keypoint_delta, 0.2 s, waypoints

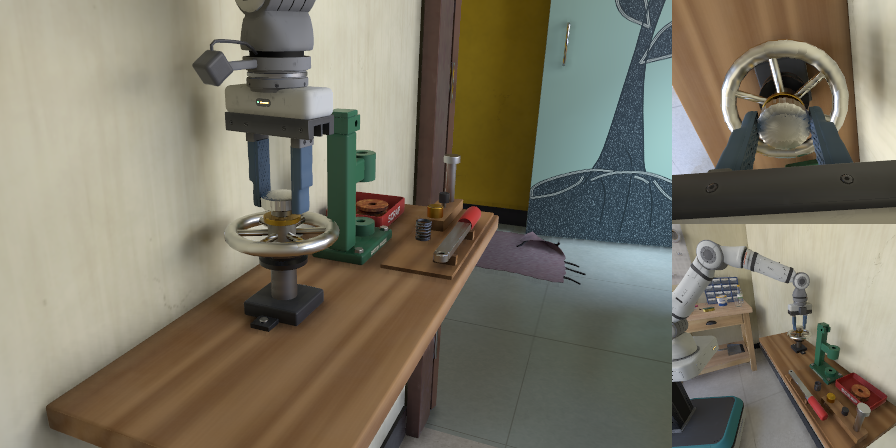R -61 179 615, 0 100 -1, -84 0 54, 43. Camera 314, 0 32 95, 100 0 0

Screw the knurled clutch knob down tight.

R501501501471500487527500513
